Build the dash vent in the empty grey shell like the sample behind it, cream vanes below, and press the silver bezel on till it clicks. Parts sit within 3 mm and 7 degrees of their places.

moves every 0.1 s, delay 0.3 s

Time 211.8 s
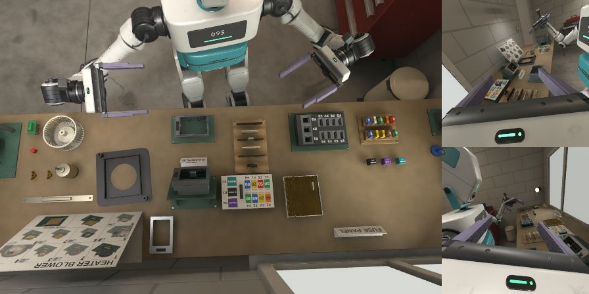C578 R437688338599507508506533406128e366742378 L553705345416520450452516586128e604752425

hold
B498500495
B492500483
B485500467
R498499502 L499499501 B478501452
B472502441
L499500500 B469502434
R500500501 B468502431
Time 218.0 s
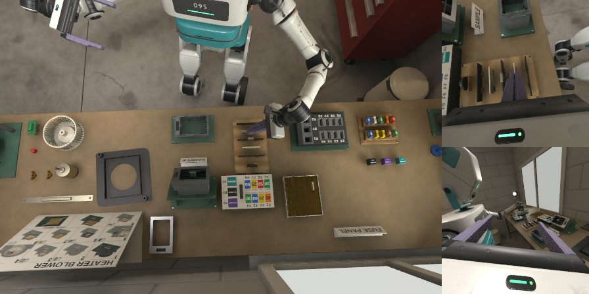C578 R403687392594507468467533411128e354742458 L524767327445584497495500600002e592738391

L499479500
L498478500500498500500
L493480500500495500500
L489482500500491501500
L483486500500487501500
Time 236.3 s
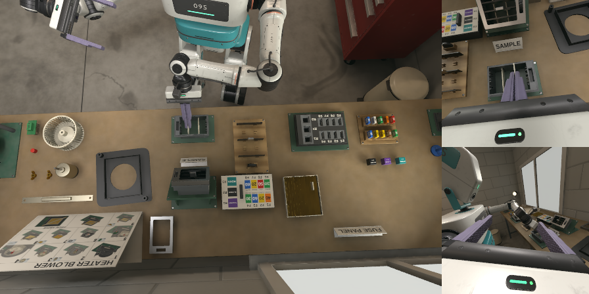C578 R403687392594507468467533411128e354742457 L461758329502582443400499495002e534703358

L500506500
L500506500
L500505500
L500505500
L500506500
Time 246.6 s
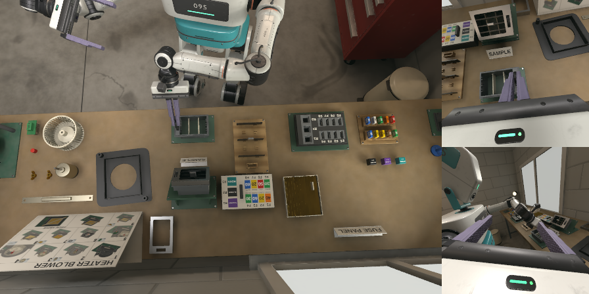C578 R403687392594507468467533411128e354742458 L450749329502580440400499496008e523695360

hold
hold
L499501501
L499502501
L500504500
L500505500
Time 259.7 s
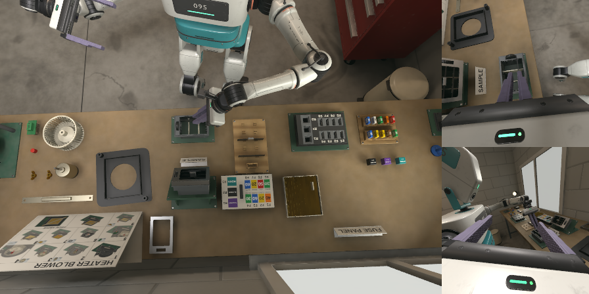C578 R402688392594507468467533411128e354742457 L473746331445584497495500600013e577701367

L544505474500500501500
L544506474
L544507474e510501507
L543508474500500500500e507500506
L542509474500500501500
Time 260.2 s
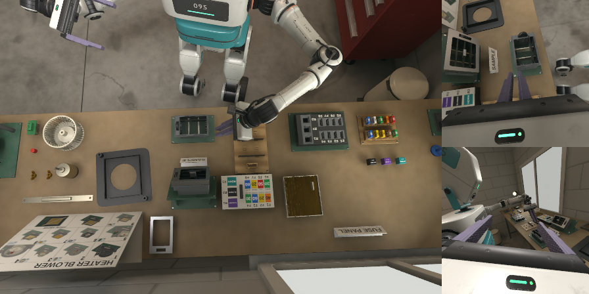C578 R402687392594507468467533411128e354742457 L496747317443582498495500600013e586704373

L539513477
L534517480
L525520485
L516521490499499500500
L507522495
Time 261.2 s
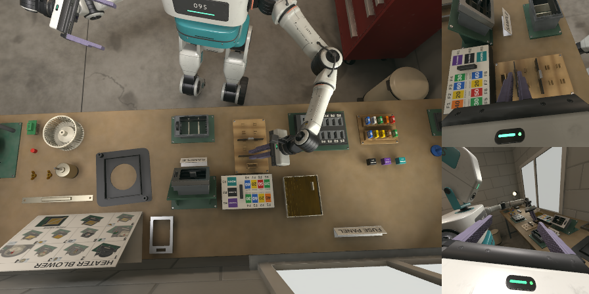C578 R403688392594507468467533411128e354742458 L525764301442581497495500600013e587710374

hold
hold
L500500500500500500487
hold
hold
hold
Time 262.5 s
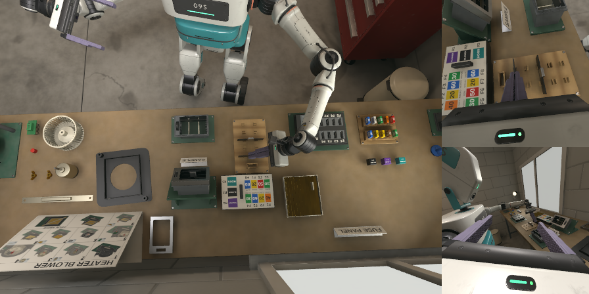C578 R403687392594507468467533411128e354742458 L525767301442581497495500600002e587711374

L499480500
L498478501
L491478504
L483478507
L473480511
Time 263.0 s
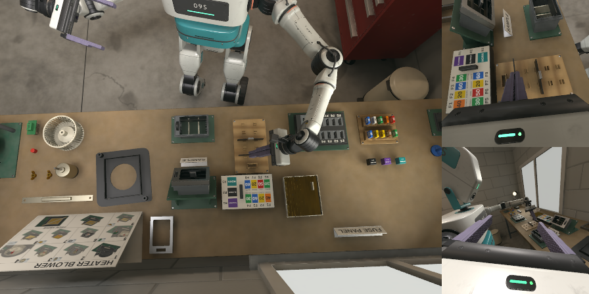C578 R403687392594507468467533411128e354742458 L525758301442581497495500600002e587708374

L464483516
L458486518e496492496
L455488519
L454491520
L454493520
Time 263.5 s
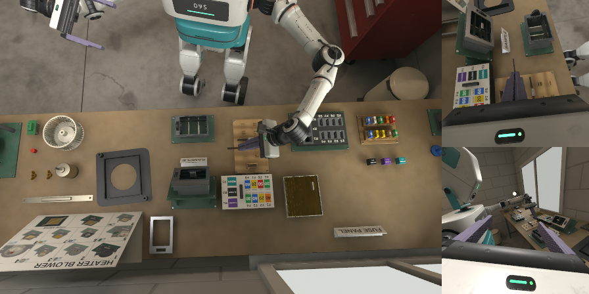C578 R403688392594507468467533411128e354742457 L509748307442582497495500600002e586704373

L454493519
L454494520
L455497520
L456500519
L463504515
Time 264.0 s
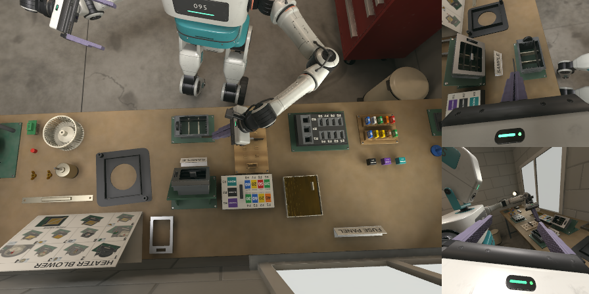C578 R403687392594507468467533411128e354742457 L483744318442582497495500600002e578702368

L472506512500501501500e486498494
L483508507
L492508504
L498509502
L500510500
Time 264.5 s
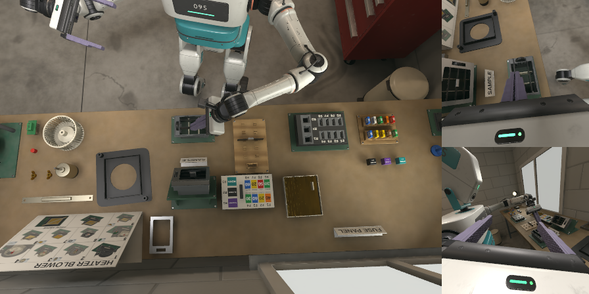C578 R403688392594507468467533411128e354743457 L466746325442581498496500600002e570701364

L501509499
L501508499
L500506500
L500504500
L500502500
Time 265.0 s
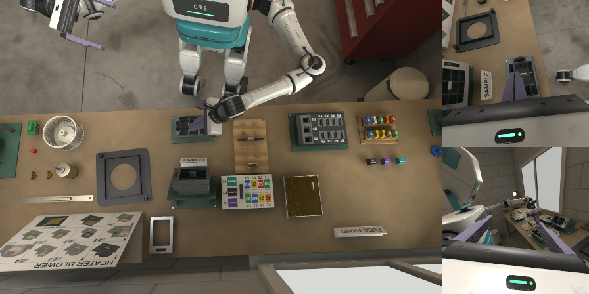C578 R403687392594507468467533411128e354743457 L465751325441581498496500600002e570703364

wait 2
L500500500
hold
L500501500500499500500
L500503500
L500504500
L500505500
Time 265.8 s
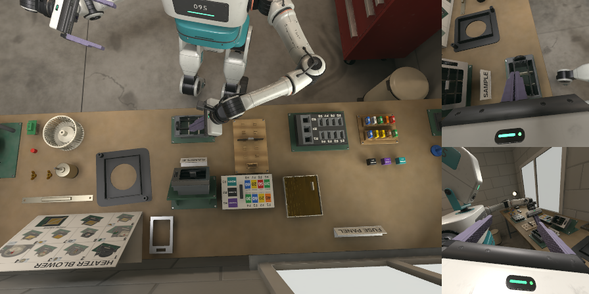C578 R403688392594507468467533411128e354743457 L465752325442581498496500600002e570704364

L500505500
L500505501
L500505501
L500505500
L500505500
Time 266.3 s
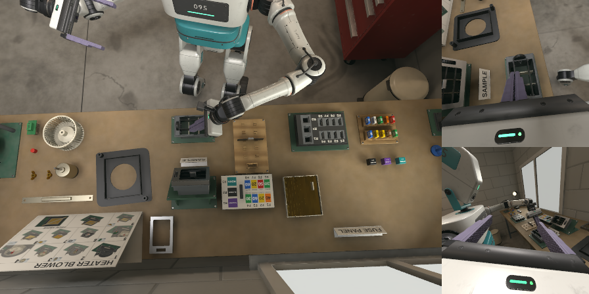C578 R403687392594507468467533411128e354743457 L465754325442581497495500600002e570705364

L500505500
L500504500
L500503500
hold
hold
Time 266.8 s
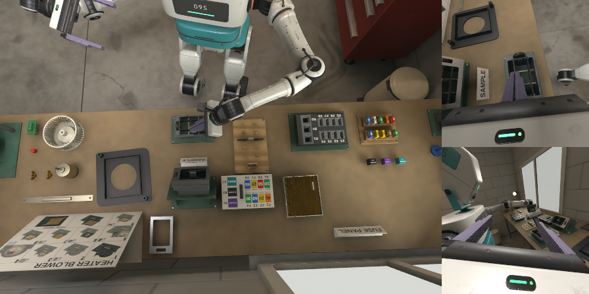C578 R403687392594507468467533411128e354743457 L465757326442581497495500600002e570706364

L500500500
hold
hold
hold
L500500500500500500511
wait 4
L500499500
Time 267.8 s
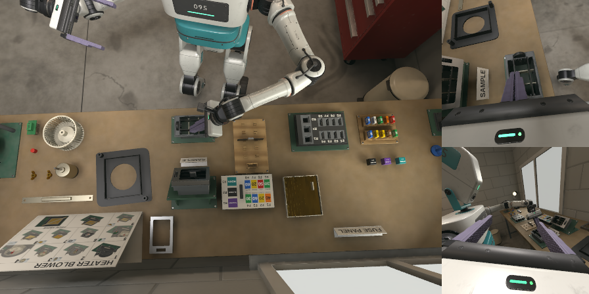C578 R403687392594507468467533411128e354743457 L465757326442581497495500600013e570706364

L500497500
L500490500
L501484500
L504481499
L510482498
L521484497
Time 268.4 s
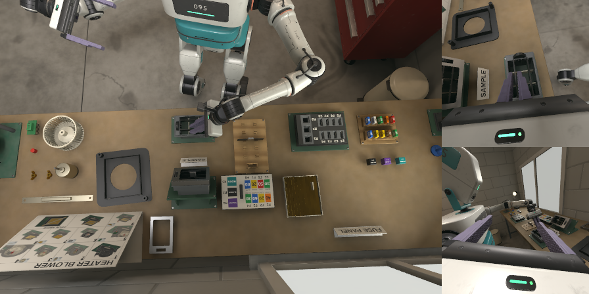C578 R403687392594507468467533411128e354743457 L465754326442581497495500600013e570704364

L531488496500500499500
L540494495
L546499494
L549503494
L550506494
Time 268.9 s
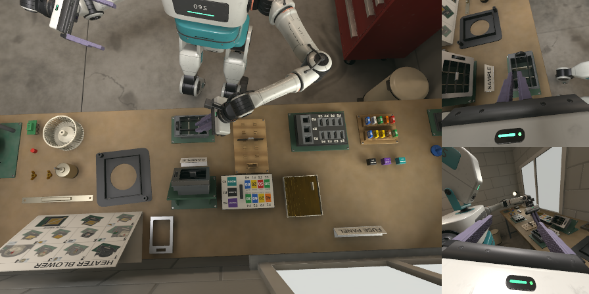C578 R403687392594507468467533411128e354743457 L476746324442582497495500600013e578702368

L549507493501500499500
L549508493500500498500e520500516
L548511494e519500517
L545512494500500499500e516502516
L538515495
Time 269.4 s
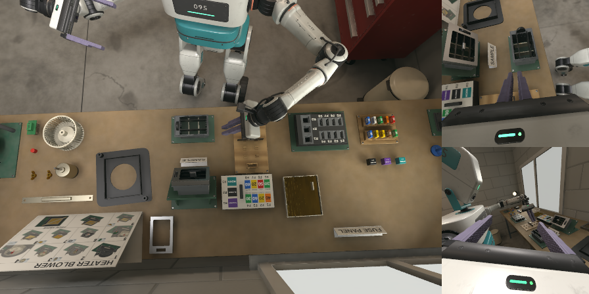C578 R403687392594507468467533411128e354743457 L503748321443582497495500600013e593704379

L529515496
L518514498
L508511498500500499500
L503507499
L500504500
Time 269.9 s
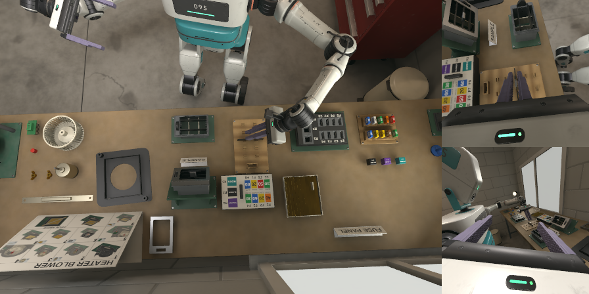C578 R403687392594507468467533411128e354743457 L523755319444582497495500600013e599706385

hold
hold
hold
L500501500500500500507
L500503500
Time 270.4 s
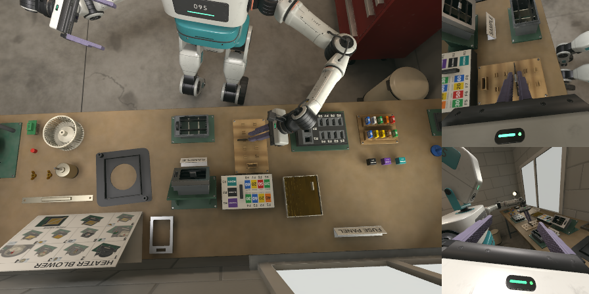C578 R403688392594507468467533411128e354743457 L525758318444583497495500600013e599707386

L500506500
L500507500
L500508500
L500507500
L500505500
L500503500
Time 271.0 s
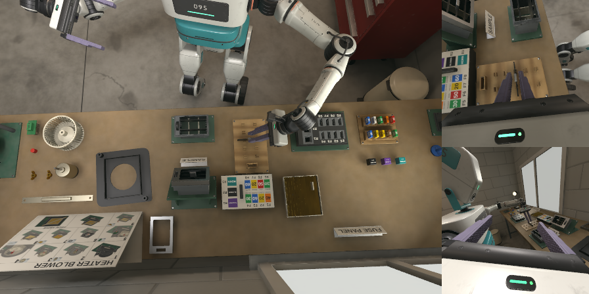C578 R403687392594507468467533411128e354743457 L524761318444583497495500600020e599708386

hold
hold
hold
L500500500500500500480
hold
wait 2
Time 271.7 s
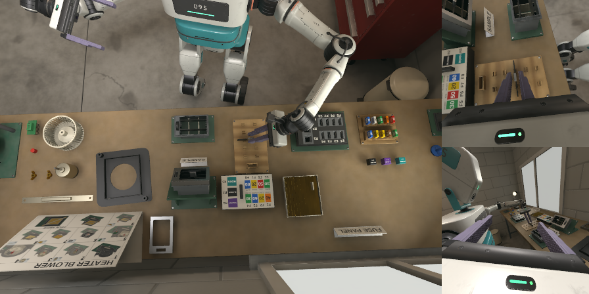C578 R403687392594507468467533411128e354743457 L524763318444583497495500600020e599708386

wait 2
L500498500
L500496500
L500492500
L500487500
L499482500
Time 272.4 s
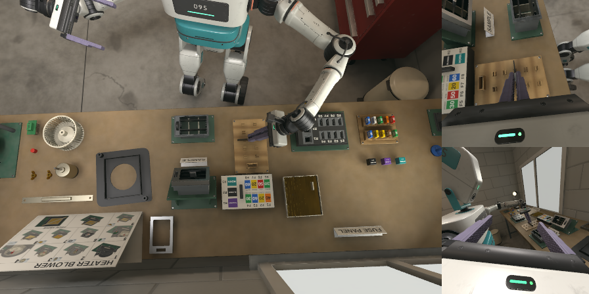C578 R403687392594507468467533411128e354743457 L524762318444583497495500600007e599708386

L499479500
L494477501
L486478503
L476480505
L466482508
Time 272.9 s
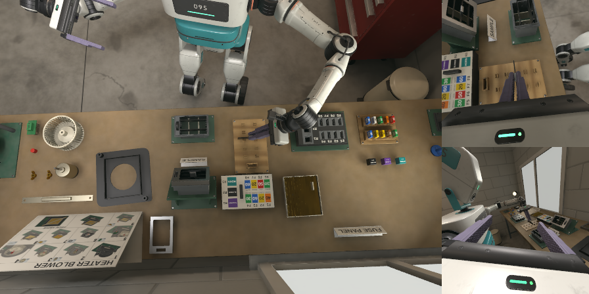C578 R403687392594507468467533411128e354743457 L524753318444583497495500600007e599706385

Re500501500 L459484509e487491487
L455487510
L453490510500500501500
L452492510
L452493510
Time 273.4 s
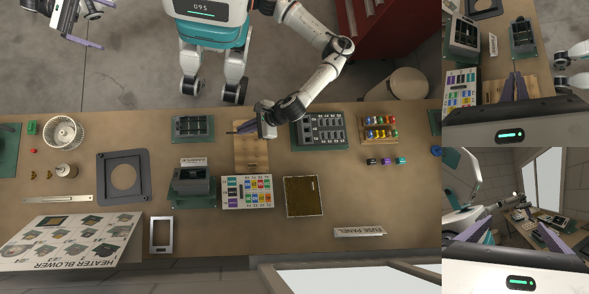C578 R403688392594507468467533411128e354743457 L507743322445583497495500600007e592702378

L452494511
L454497510
L456500509e473495485
L462503508e476495488
L472506506
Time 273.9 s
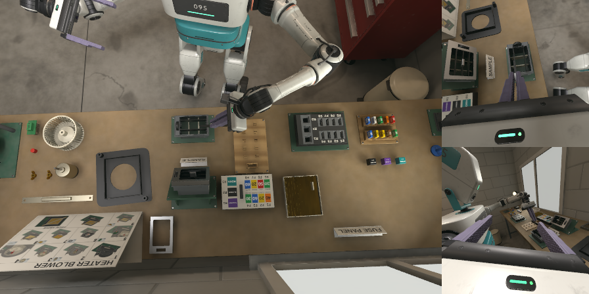C578 R403687392594507468467533411128e354743457 L481740327444583497495500600007e579699368

L483507503
L493509502
L498510501
L500510500
L500509500
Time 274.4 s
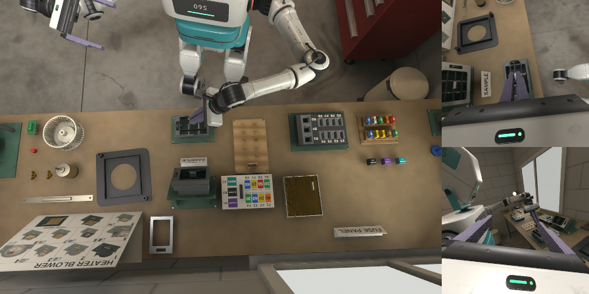C578 R403688392594507468467533411128e354743457 L465742330444583497495500600007e570699364

L500507500
L500505500
L500504500
L500503500
hold
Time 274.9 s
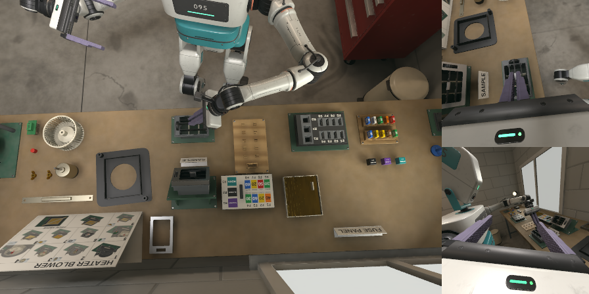C578 R403687392594507468467533411128e354743457 L465747330444583497495500600007e570701364

hold
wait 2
L501501500
L501502500
L500504500
L500505500
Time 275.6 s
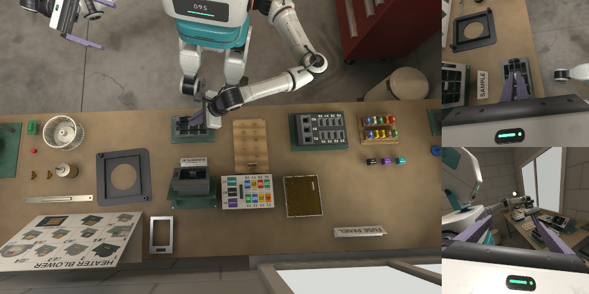C578 R403687392594507468467533411128e354743457 L465748330444583497495500600007e571701364

L500505500
L500504500
L500505500
L500505500
L500505500
